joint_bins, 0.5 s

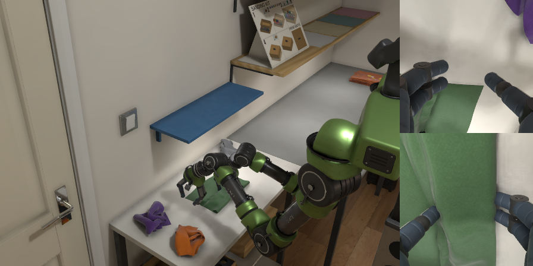R joints -21 15 99 -13 -76 -163, 587 -53 20, 1 0 -100, -100 -4 -1, 62, tips 0 -40 145, 12 39 146, -12 40 146. L joints -16 20 96 -25 -72 -151, 655 115 54, 17 5 -98, 95 25 18, 43, tips 0 31 145, 12 -29 146, -12 -30 147. Torso joints 545. Camera -189 1071 1093, 55 -67 -50, -76 -64 1

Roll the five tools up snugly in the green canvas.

125 119 138 120 140 132 95 128 128 128 128 128 128 128 128 128 128 128 128 128 128 128 89 128 128 128 128 128 128 128 128 128 128
